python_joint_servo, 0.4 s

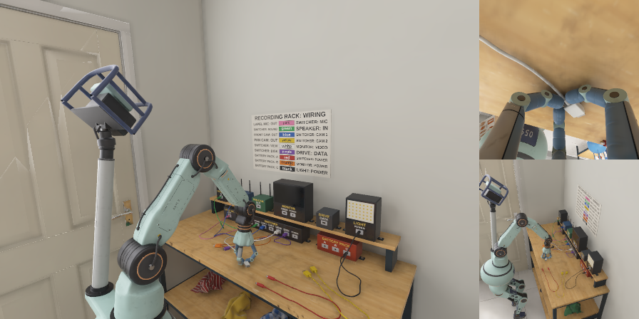R joints 3 24 111 -1 44 94, 396 -25 0, -15 -2 -99, -9 -100 3, 7, tips 0 -1 131, 16 10 131, -13 8 131. Torso joints 233. Base. Camera -327 -722 628, 72 68 -15, 68 -73 -5
arm.servo_j([0.046, 0.412, 1.942, -0.022, 0.768, 1.633])
arm.gripper.move(0.007)
arm.move_thumb(0.000, -0.001, 0.131)
arm.move_index(0.016, 0.010, 0.131)
arm.move_middle(-0.013, 0.008, 0.131)
torso.move(0.233)
base.move(0.000, 0.000, 0.000)

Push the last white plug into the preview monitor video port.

arm.servo_j([0.047, 0.410, 1.941, -0.020, 0.774, 1.631])
arm.gripper.move(0.000)
arm.move_thumb(0.000, 0.004, 0.129)
arm.move_index(0.010, 0.006, 0.128)
arm.move_middle(-0.007, 0.004, 0.128)
